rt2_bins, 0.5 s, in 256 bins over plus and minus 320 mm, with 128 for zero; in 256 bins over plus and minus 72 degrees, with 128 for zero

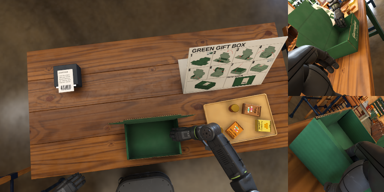R 531 -222 817, 9 11 -99, -11 99 10, 24, tips 13 22 104, 18 60 106, 3 58 105, -10 59 103, -23 60 92. L 388 251 943, 9 -15 -98, -49 85 -18, 52, tips 12 -7 105, 18 -72 105, 4 -72 105, -11 -72 102, -23 -74 92. Base. Camera 588 -64 1851, 16 -2 -99, -13 -99 0

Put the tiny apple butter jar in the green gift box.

0 127 127 137 128 128 128 150 128 127 128 128 128 128 128 129 128 128 128 128 128 128 128 128 128 128 128 128 128 89 128 128 128 128 128 128 128 128 128 128 128 128 128 128 128 128 128 128
